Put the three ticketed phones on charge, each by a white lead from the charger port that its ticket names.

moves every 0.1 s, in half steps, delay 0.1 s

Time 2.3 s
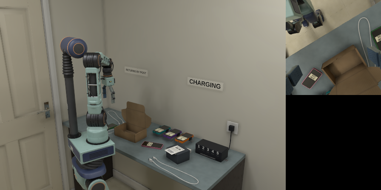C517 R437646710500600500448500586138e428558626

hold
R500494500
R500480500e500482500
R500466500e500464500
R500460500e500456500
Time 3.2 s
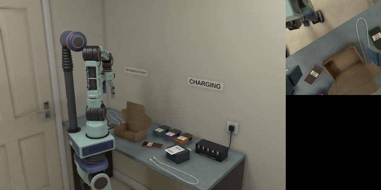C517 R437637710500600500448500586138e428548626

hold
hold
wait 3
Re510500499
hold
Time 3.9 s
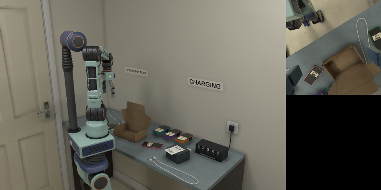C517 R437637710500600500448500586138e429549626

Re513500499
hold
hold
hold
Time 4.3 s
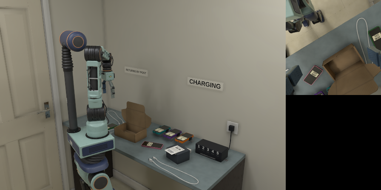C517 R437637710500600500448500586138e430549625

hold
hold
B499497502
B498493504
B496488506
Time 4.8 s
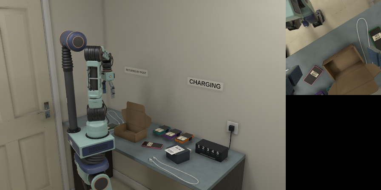C517 R437637709500600500448500585138e430549624

B494484508
B493481510
B492477513
B491474514
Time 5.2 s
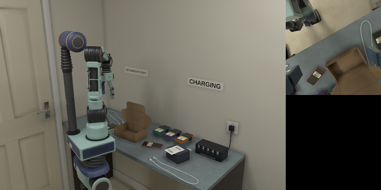C517 R436637701500600500445500584138e432549616

B490470516
B489467517
B488465519
B488465519
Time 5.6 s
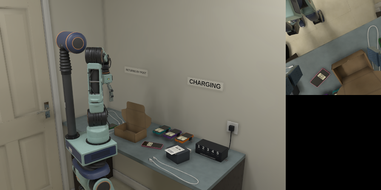C517 R435637689500600500442500581138e435549606

B488464520
B488462520
B487462520
B487462520
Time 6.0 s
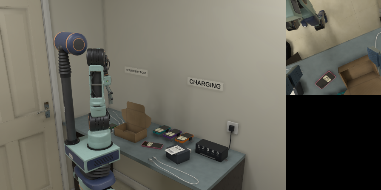C517 R435637674500600500437500577138e440549591

B487463520
B488464519
B489467518
B490468517
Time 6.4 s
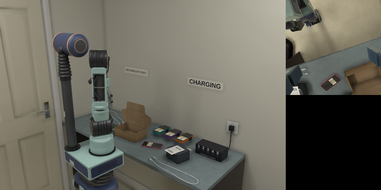C517 R436637656500600500432500573138e447549571

B491472516
B491475514
B492478512
B493481510
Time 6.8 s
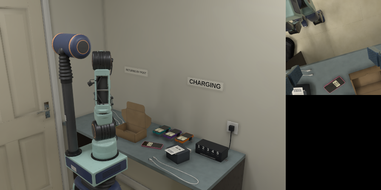C517 R437637646500600500429500570138e451549563

B495485508
B497490505
B498494503
hold
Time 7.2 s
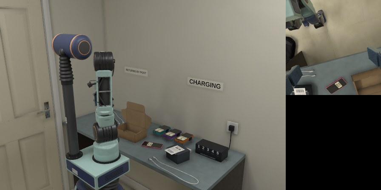C517 R438637640500600501427500569138e454549556

hold
hold
hold
hold
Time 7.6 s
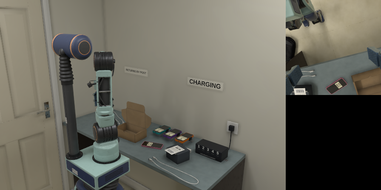C517 R438637640500600500427500569138e454549556

R530526499501486499460
R559554499504470496460
R579570500506458497460
R588576500507450496460
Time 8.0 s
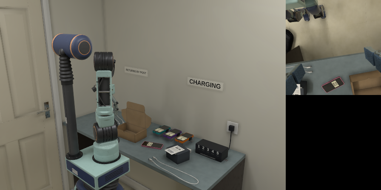C517 R449647640501600503415499553116e455549556

R588580500509446495460
R589580498510442496460
R591580500510440496460
R588578500511442498460
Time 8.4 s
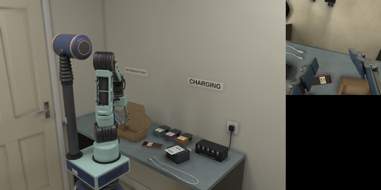C517 R465662640501600509402499519066e455549558

R582574500510446499471
R574566499508452500500
R568562499507454499500
R568562499508454500500
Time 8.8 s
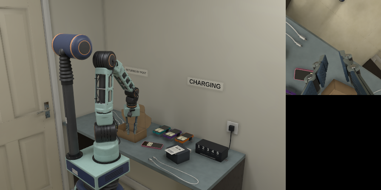C517 R484679639495599516403499476029e454550575

R568562499508454500500
R576572499508452503500
R579578500508452503500
R572580498507458504500
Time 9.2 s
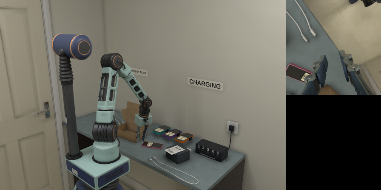C517 R500694639487597518417499444029e465558596

R559576499506464503500
R541566500506474500500
R527552499504482499500e544536532
R513532499503490500500
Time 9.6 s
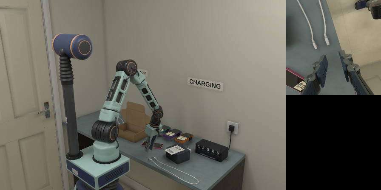C517 R510709639481597518431500428029e480569607

hold
hold
hold
hold
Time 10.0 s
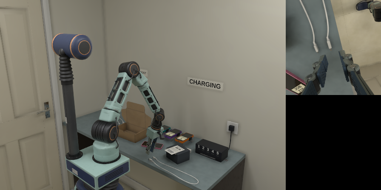C517 R511710639481596518431500427030e481569607

R507522499500500500496
R511544498500502500500
R514554498
R510550499
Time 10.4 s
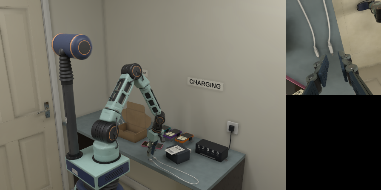C517 R513718639481596518431500428025e487574610

R504544499
R503534500499502499500
R503522500
R500510500
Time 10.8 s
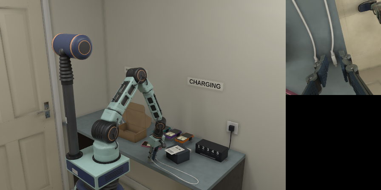C517 R514725639481597517430499428025e491580613

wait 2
R500502500
hold
R500500500500500500475
hold
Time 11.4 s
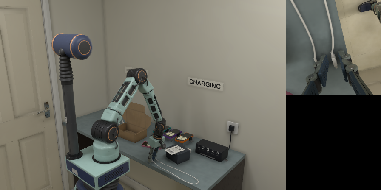C517 R514726638482597517430500428025e492580613

hold
hold
hold
hold
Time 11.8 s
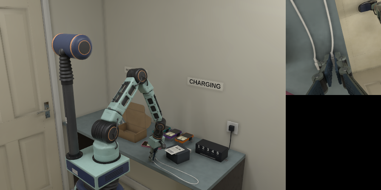C517 R514726638482597517430500428007e492580613

R500494500
R500462500500510500500e473474489
R501426501500520500500e448450474
R500404503500526500500e436440464
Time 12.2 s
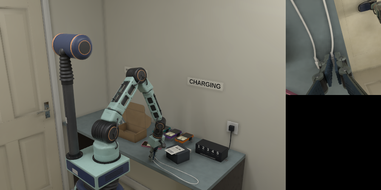C517 R514720639483597519427500432007e486574610

R501398507500530500500e432440457
R502394514500534500500e431442453
R501390521499536501500
R502384528499534501500
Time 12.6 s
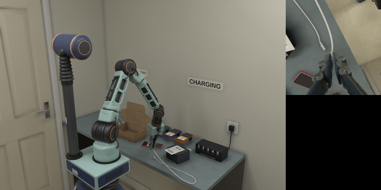C517 R514698641488597523413501451007e471561600

R505380537497534500500
R506378544499534499500
R506376550500534500500
R504376551500532500500
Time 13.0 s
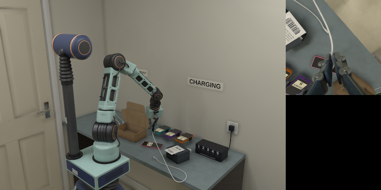C517 R514672648494597525403501475007e460554588

R507370554500532500500
R506370553500534500500
R504368551500534500500e482496492
R503366547500534500500
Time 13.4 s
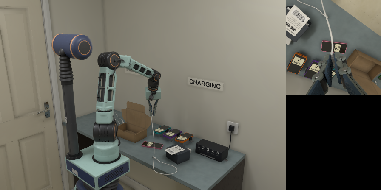C517 R516644659500597526400500500007e456552582

R502366542500534500500
R502366531500536500500
R502366523500536500500
R500364514500536500500
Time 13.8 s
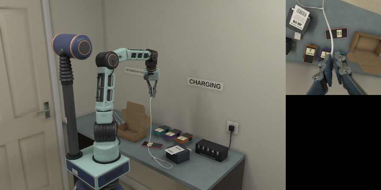C517 R516619666506597525403500523007e455552583

R500368508501534499500
R500370506504528499500e505514537
R498372504509520497500e509514536
R491370505519512491500e504504507
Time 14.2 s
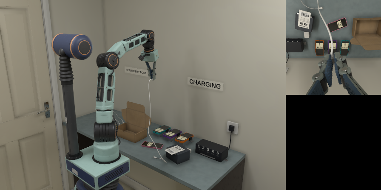C517 R516585668513596525412500548007e456555590

R486374505526506484500
R471370508535500478500
R459374514539496477500
R449372518542494477500
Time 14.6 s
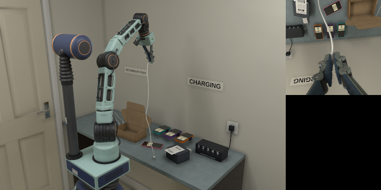C517 R512558669526586543414500552007e454552581

R444376520542492477500
R444386520537492478500
R444402520533494483500
R441430528526492487500
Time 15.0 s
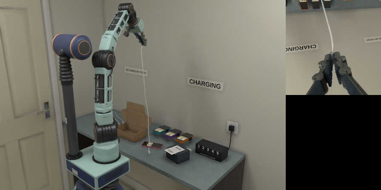C517 R501532673536565566412500548007e453549569

R440462535517492492500
R431486546510490496500
R419498557506488497500
R412502561506486497500
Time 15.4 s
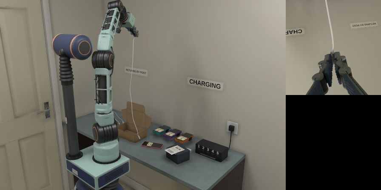C517 R486525681535555576409500542007e451550570

R405502562509486497500
R405502559510486496500
R406502561511486498500
R407502565514486498500
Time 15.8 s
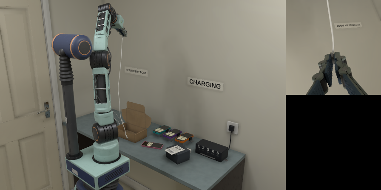C517 R466525695529550582405501533007e446550575

R410502568516488496500
R416504568516490496500
R422504568516490496500e467510526
R434502562516492496500
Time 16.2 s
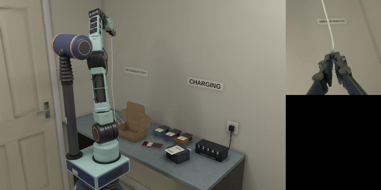C517 R447526710523540589403500525007e440552581

R445502552514496498500
R453502544514498498500
R456502541514496498500
R458502540514496498500
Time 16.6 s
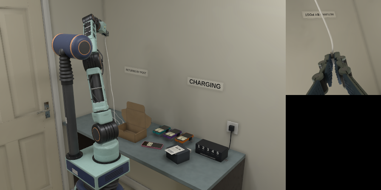C517 R436526721521530593403500522007e434555585

R459502538514496498500
R458502540514496498500
R464502537513496496500
R478500523
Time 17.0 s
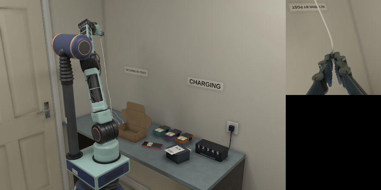C517 R427526730519520596402500519007e430557590

R493498507503498500500
hold
hold
hold
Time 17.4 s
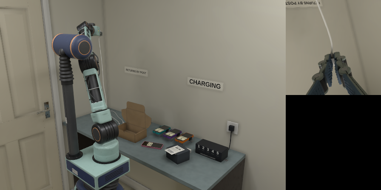C517 R425526731518518597402500518007e429557590

hold
hold
hold
hold
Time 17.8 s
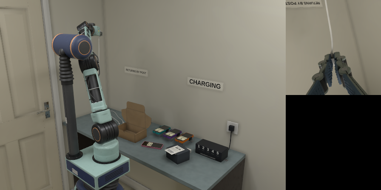C517 R425526731518518597402500518007e429557590

hold
hold
hold
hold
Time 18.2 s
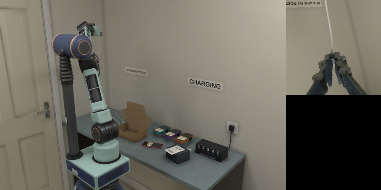C517 R425526731518518597402500518007e429557590

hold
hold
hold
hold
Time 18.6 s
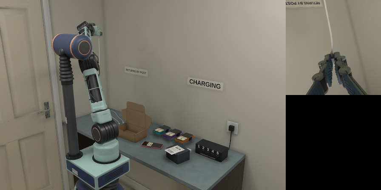C517 R425526731518518597402500518007e429557590

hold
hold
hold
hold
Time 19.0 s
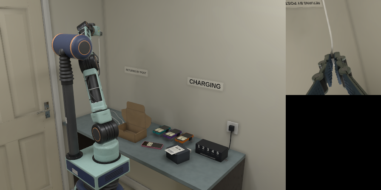C517 R425526731518518597402500518007e429557590

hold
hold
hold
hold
